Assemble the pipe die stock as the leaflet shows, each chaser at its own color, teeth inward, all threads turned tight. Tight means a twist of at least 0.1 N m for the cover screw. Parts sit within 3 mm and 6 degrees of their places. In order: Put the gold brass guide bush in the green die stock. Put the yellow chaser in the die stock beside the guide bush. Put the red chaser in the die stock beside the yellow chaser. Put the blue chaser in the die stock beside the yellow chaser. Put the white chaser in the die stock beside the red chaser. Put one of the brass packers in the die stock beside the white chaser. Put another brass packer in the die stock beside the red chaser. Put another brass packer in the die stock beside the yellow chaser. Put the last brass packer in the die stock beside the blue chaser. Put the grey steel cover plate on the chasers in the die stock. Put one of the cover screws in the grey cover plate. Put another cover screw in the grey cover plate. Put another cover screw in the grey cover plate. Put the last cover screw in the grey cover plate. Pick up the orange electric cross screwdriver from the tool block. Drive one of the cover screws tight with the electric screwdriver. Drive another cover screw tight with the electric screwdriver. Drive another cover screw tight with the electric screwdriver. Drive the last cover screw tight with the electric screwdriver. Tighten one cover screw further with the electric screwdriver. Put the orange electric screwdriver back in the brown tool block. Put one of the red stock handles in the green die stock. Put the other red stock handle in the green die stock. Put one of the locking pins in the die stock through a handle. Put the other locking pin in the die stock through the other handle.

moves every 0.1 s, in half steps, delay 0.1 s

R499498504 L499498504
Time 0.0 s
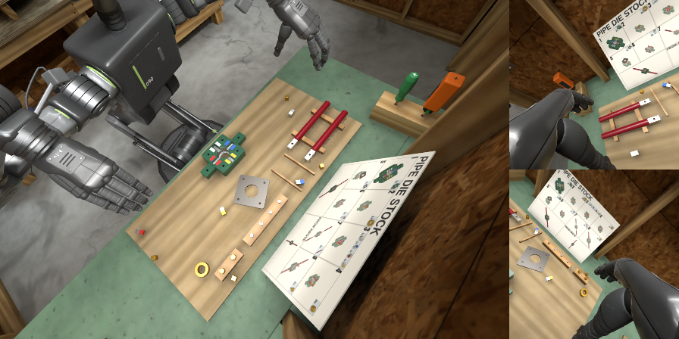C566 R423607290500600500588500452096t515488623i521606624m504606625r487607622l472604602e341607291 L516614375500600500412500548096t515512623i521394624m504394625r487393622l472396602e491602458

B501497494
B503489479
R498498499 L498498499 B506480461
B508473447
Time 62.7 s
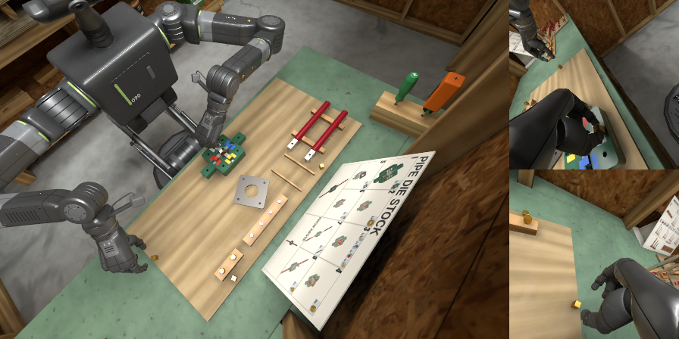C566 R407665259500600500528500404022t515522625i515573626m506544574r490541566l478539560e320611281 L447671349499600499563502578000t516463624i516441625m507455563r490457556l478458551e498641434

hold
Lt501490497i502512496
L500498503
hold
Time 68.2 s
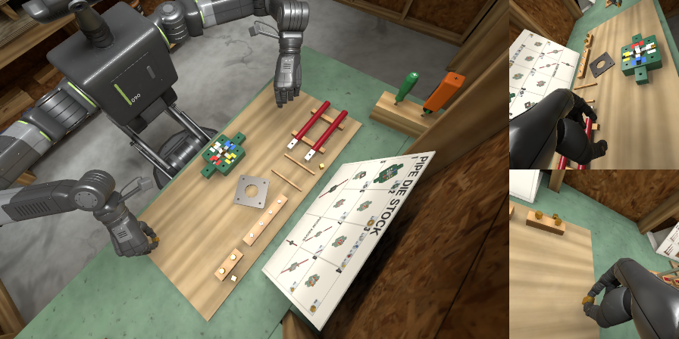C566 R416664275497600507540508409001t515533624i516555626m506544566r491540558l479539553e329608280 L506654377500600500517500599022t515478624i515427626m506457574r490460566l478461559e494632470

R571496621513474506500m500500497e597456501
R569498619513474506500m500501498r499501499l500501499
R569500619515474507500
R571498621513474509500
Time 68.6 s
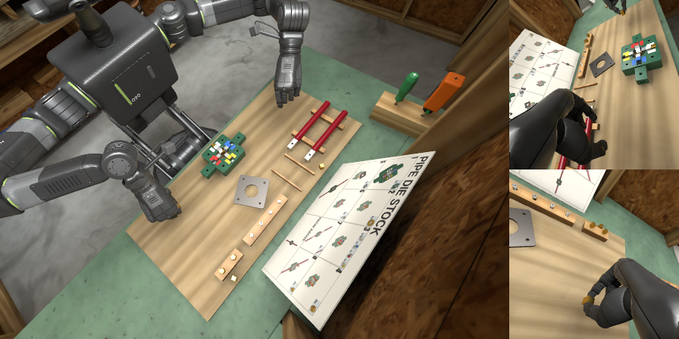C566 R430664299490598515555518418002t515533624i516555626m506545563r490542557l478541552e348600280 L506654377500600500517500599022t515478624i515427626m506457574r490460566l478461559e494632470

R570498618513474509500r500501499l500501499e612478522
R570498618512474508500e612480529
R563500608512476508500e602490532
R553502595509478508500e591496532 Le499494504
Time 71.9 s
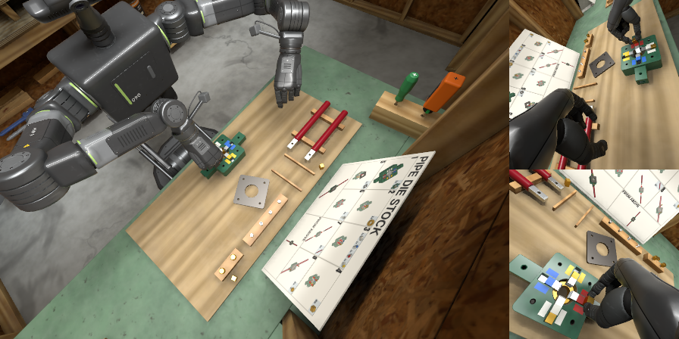C566 R449670333493599507575510435002t515533624i516555626m506545563r490542556l478542551e381596291 L506654377500600500517500599022t515478624i515427626m506457574r490460566l478461559e494631471

R490508505489500488500
R493506502
hold
R497500500
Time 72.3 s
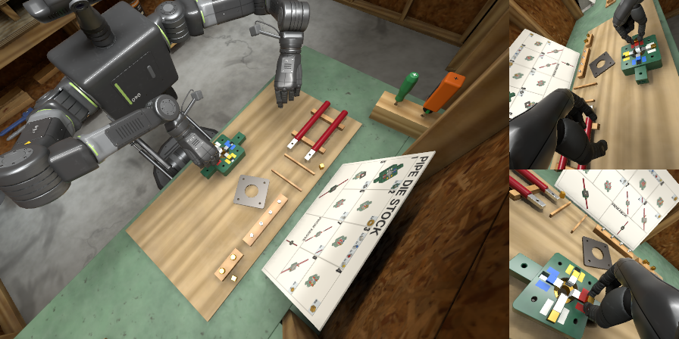C566 R449671333501600500575500434002t515533624i516555626m506545563r490542556l478542551e382596291 L506655377500600500517500599022t515478624i515427626m506457574r490460566l478461559e494631471

hold
hold
R497498500t501507498i501493498
R497496500t500501500i500499500
R497494500t500499500i500501500
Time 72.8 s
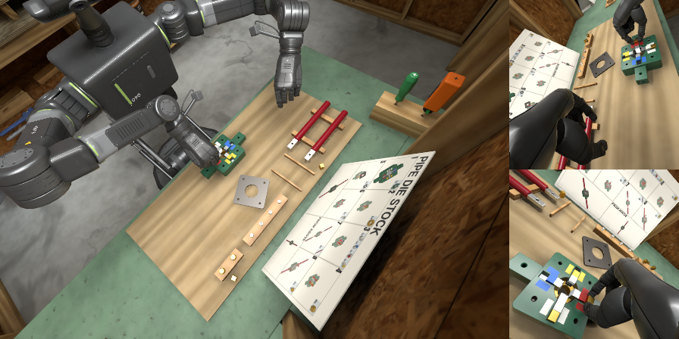C566 R448671333501600501575500434002t515533624i516555626m506545563r490542556l478542551e382596291 L506654377500600500517500599022t515478624i515427626m506457574r490460566l478461559e494631471

R498490499t500498500i500501500e496490502
R498476496500504500500t500498500i500502500e495484506
R499464486500508500500t500498500e489480507
R508464454500522500500t500493500i499510499m500500502r500498502l500499501e481486497
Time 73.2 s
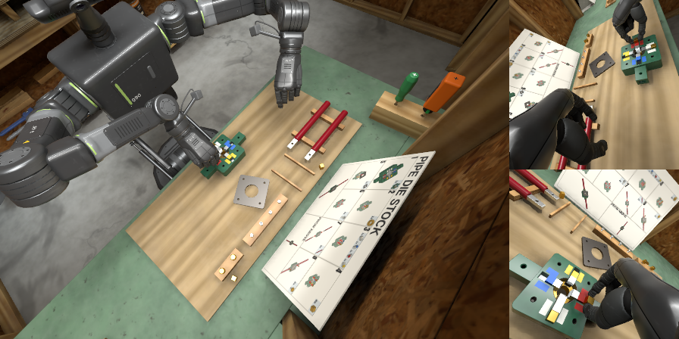C566 R449669333501600501575500433006t515531624i516557626m506545563r490542556l478542551e381593292 L506655377500600500517500599022t515478624i515427626m506457574r490460566l478461559e494631471

R515472418500534500500t500488500i499515499m500498507r500498506l501498505e480496493
R522484388500546500500t500491500m500499504r500500505l500499504e482508487
R525490372500550500500t500496500m500498505r500500503l500499503e486510488
R525496366500554500500i500502500m500499504r500500502l501498503
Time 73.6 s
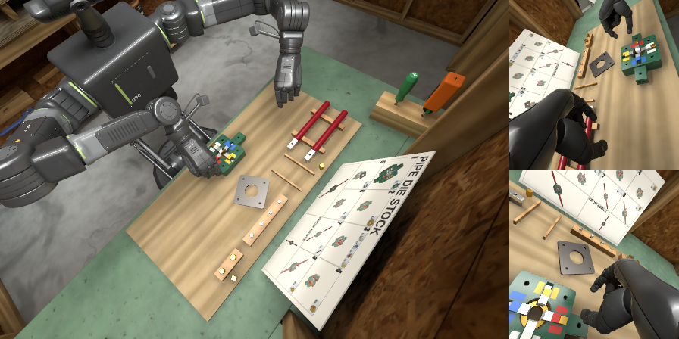C566 R452664317501600501557500418022t515520624i515571625m506544568r490541561l478540555e377594290 L506655377500600500517500599022t515478624i515427626m506457574r490460566l478461559e494632471

R525498366498554499500t500501500m500500506r500500502
R525498366497554500500m500501504r500500502l501499503
R526498365497554500500r500500502
R526498365500554500500r500500502
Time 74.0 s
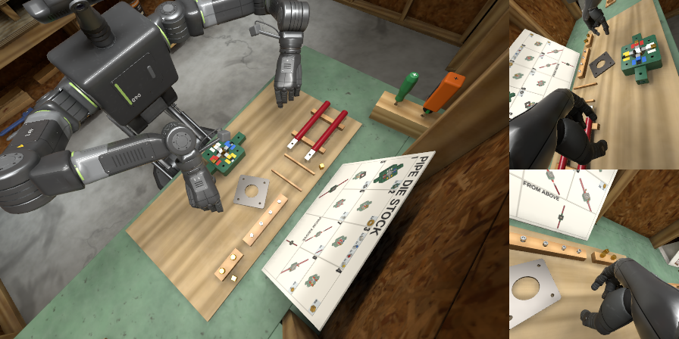C566 R458664291500600500525500403022t515521624i515573625m506543574r490541563l479538558e379597289 L506654377500600500517500599022t515478624i515427626m506457574r490460566l478461559e494631471

R526500365498554499500r500500502l500501501
R526498367498554499500
R527498373497552500500r500499501
R524498386497546500500
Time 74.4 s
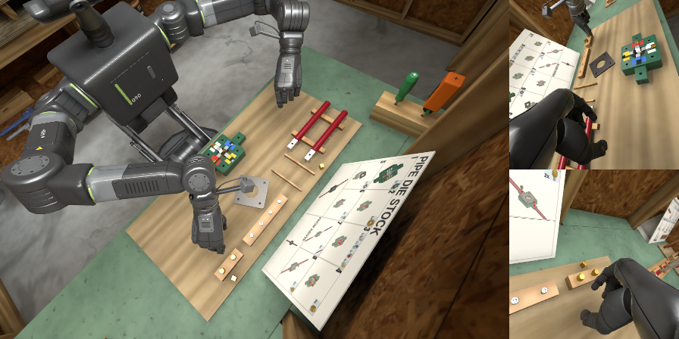C566 R463664265500600501489501401022t515521624i515573625m506543574r490541566l479539559e389604292 L506654377500600500517500599022t515478624i515427626m506457574r490460566l478461559e494631471

R519500406497538500500
R514502428498530499500
R509502450498522499500
R504502474
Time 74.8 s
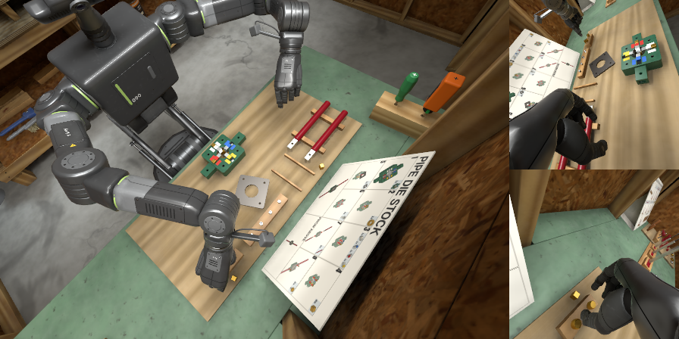C566 R467665247500600501465501406022t515521624i515573625m506543574r490540566l479539559e402613300 L506655377500600500517500599022t515478624i515427626m506457574r490460566l478461559e494631471

hold
hold
hold
R497498500
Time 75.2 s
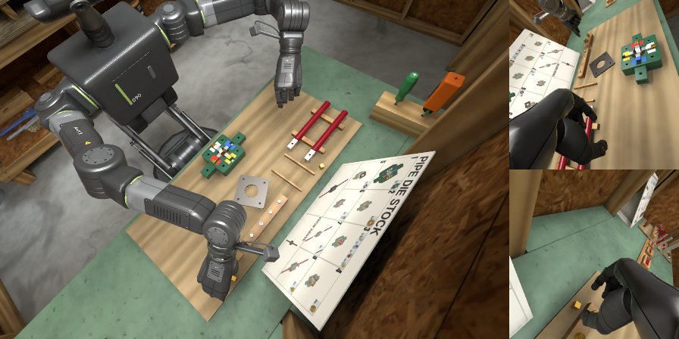C566 R467665245500600500462500407022t515521624i515573625m506543574r490540566l479539559e403614301 L506654377500600500517500599022t515478624i515427626m506457574r490460566l478461559e494631471

R497500500t500503500i500497500
R497514500500502500500t500505500i500495500
R496532502500506500500
R495548503500508500500t500504500i500495500
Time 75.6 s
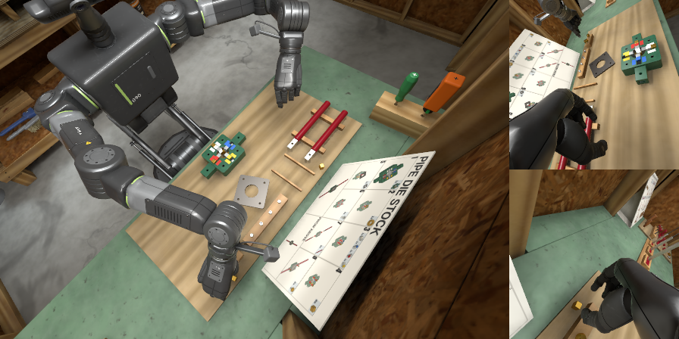C566 R467668245500600500461500408016t515525624i515569625m506543574r490540566l479539559e404616301 L506654377500600500517500599022t515478624i515427626m506457574r490460566l478461559e494631471

R496552502498508499500t500504500i500495500
R496546502498506499500t500504500i500495500
R496536502t500504500i500495500
R496520502t499504500i500495500
